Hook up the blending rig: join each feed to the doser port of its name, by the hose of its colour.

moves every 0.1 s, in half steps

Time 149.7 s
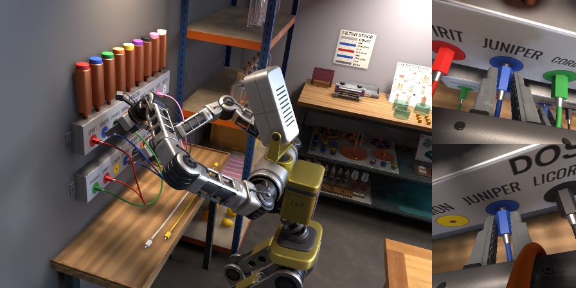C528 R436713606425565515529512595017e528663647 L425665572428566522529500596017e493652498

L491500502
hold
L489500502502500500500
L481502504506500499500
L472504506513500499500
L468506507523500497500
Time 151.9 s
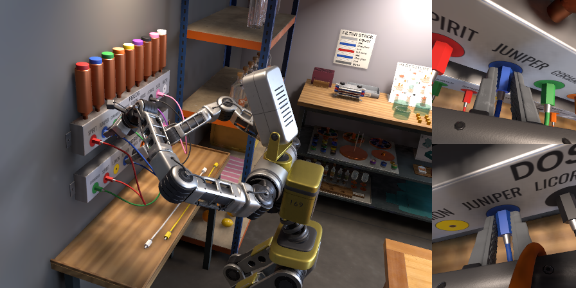C528 R435713607425564515530512595017e528664647 L424666572434563542528469591017e492659491

R502498498500500500510 L504498499500500500510
R502498498500500500507 L504498499500500500507
R502498500
hold
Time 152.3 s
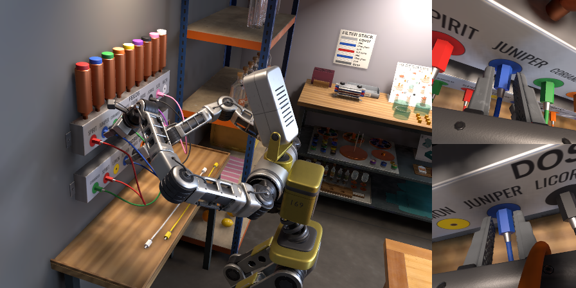C528 R435712606425564515529512595024e528664647 L425665572434563542528469591024e492659491

R502498500 L502498498e505492497
R506490499 L510492494
R513478499 L521482486
R521468496502500500500e514472503 L535476479500498498500
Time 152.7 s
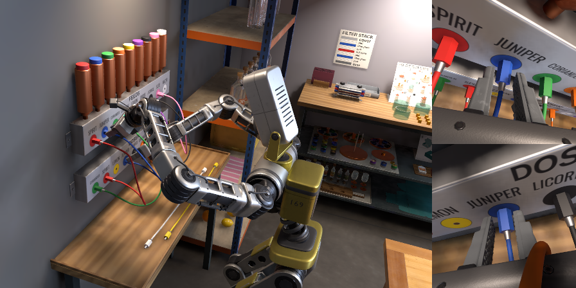C528 R437709606425564515530512595024e528662648 L428663570434563541528469591024e494658489

R539462490504502499500e518460500 L555476475498490498500
R563460485506506499500 L574484471495482495500
R580458481506506499500 L580494472493478492500
R586454480507506497500 L575500476494474490500
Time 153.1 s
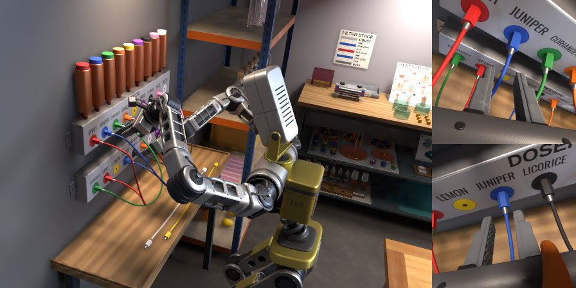C528 R451700603425563520532508594024e533653648 L443660564432567530514471595024e498654485

R588450480505506497500 L566504478494474490500e518474500
R588442482504506499500 L560508480493476492500e518474502
R586438482504506499500 L555510481493476492500
R586438482502508498500e541450491 L555514481494476490500
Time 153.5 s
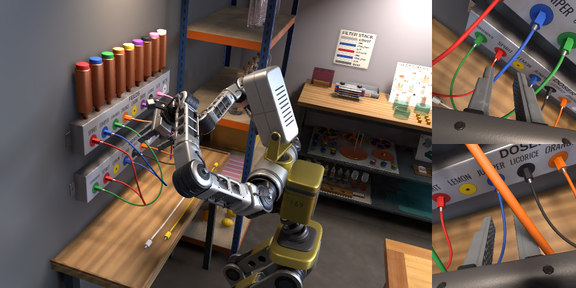C528 R470688599427563525537505593024e541643648 L456662560432572515495475597024e502649485

R587448484500514500500e540452486 L560518480496472491500
R591462485500518502500e535458479 L566524478496468491500
R592484490500522502500e528466475 L569532476494466490500
R586504499498526502500e522474474 L571538477493466492500
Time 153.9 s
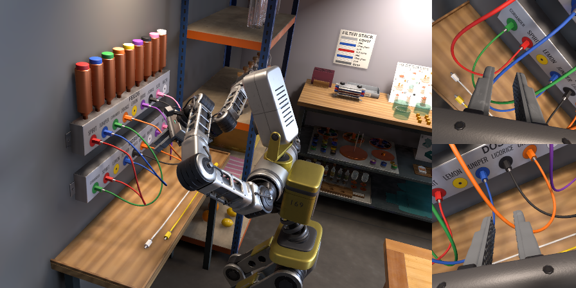C528 R489681596430562535549506587024e549634645 L470668555435576496471479593024e504645487

R578524509498530502500 L570544479493464492500e523466517
R571540520497534503500 L568550478492462492500e524462522
R565552533497536505500 L564556479491464494500e512470527
R556562543497536505500 L557562482491466496500e505476534
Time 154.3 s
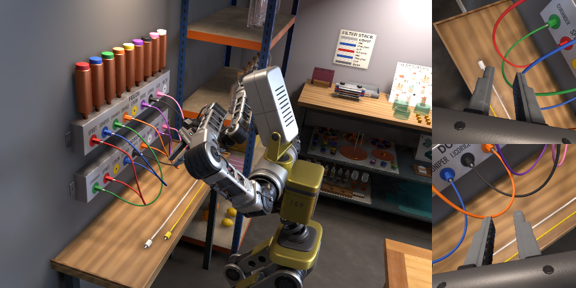C528 R504690601438560550569510572024e551631640 L485679550442577475446487583024e508638491

R548570550496536507500 L552566485492466498500e514468540
R541576554498538508500 L548568486490466498500e512468548
R539578558500538508500 L540570486490468498500e498480555
R534580561502536509500 L534574487490470498500e487492559
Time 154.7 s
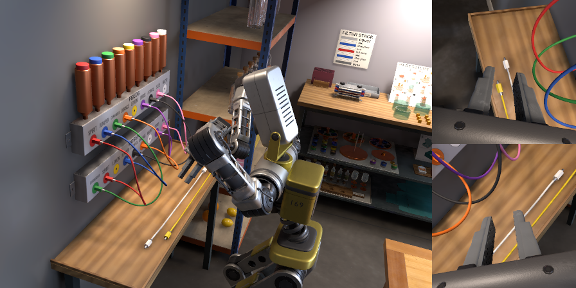C528 R513707613450557565585516551024e547633636 L494694547451575456427493568024e509633501

R531580564504534509500 L529574488490470500500
R529578566504534509500 L525574489488472499500
R526576567502532509500 L519576488488476499500
R526574569503532507500 L513580487489478502500
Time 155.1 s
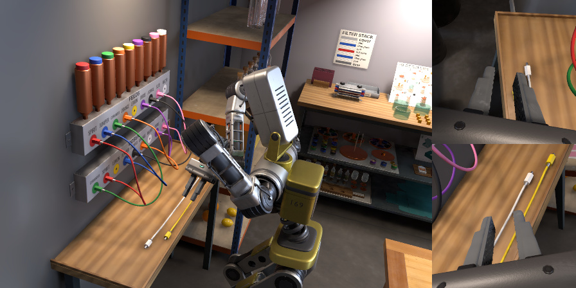C528 R520724628464552577593521529024e539640633 L499710544461570440415498553024e504634516

R527570572501532506500 L507582485491480504500e471526567
R526568575501532506500 L502586482492482507500e467536565
R523564581497530505500 L494588480494484509500e457554554
R518560584495530505500 L484590480495488513500
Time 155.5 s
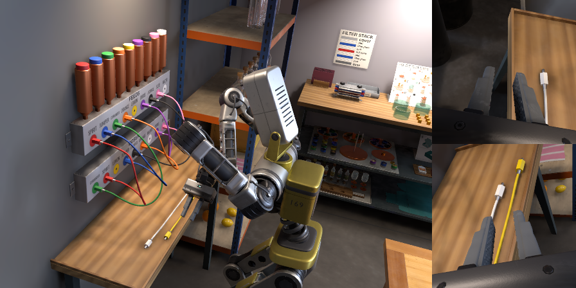C528 R525738645481552584597525507024e532649637 L499729540465564431409495541024e496642530

R512554585491530504500 L467586483500492516500
R501546586489530504500e515536598 L446578486504494519500
R483534578487528501500e529544619 L427564496508494520500e463560490
R463522564486528497500e534546608 L416548510512494519500e464558469
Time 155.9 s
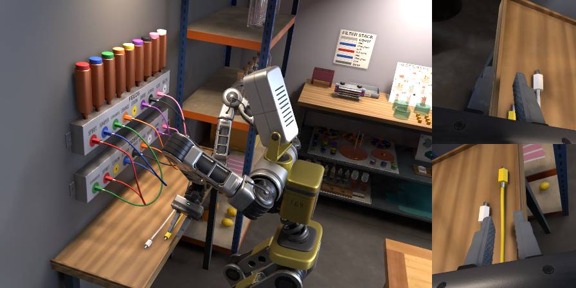C528 R523747663499558581595526483024e535657657 L486745538460561431409481536024e489655534

R454510543489524495500e528542576 L415530514513494517500e471546463
R453504527493518496500e514538546 L427516517509496514500e480538469
R462502516495512497500e505528524 L445508517508498512500e488526481
R474500509497508497500 L463504510505498507500
